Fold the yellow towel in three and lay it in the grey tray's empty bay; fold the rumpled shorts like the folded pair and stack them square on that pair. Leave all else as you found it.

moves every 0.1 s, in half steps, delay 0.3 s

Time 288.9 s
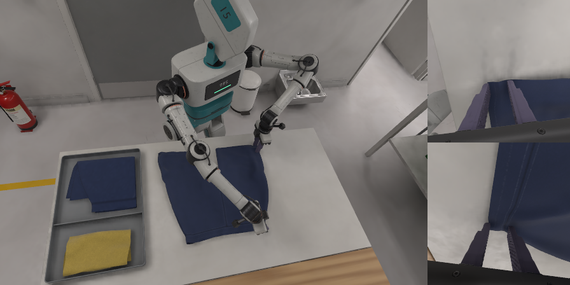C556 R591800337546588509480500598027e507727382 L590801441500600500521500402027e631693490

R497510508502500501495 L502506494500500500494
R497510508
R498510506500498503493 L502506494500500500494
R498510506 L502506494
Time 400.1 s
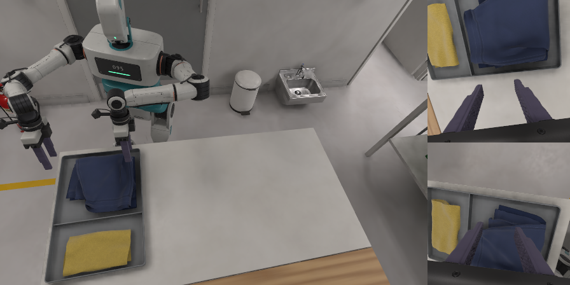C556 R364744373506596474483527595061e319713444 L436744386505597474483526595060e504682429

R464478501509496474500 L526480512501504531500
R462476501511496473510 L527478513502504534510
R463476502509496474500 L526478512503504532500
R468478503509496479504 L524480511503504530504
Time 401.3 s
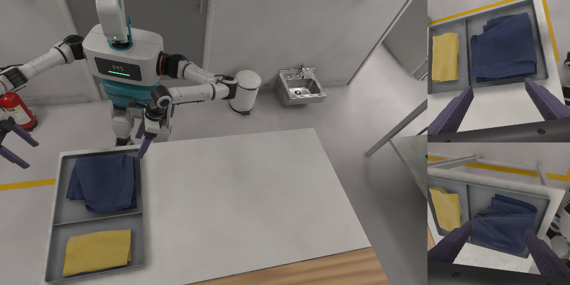C556 R349735374539591488486519597100e314710447 L446736391463590476478517596100e533695445

hold
hold
hold
hold
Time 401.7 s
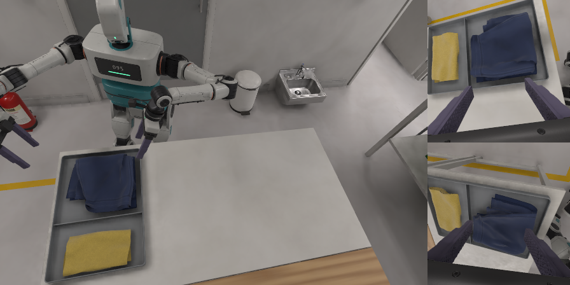C556 R349735373539591488486519597100e314710447 L446736391463590476478516596100e533695445

hold
hold
hold
hold
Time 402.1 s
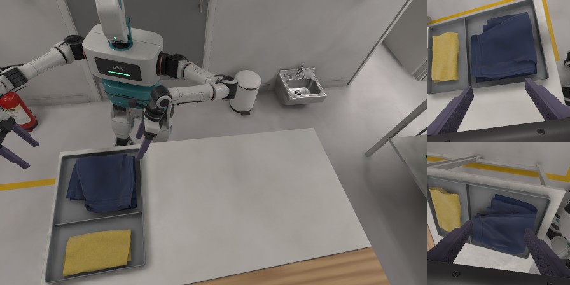C556 R349735373539591488486519597100e314710447 L446736391463590476478516596100e533695444

done
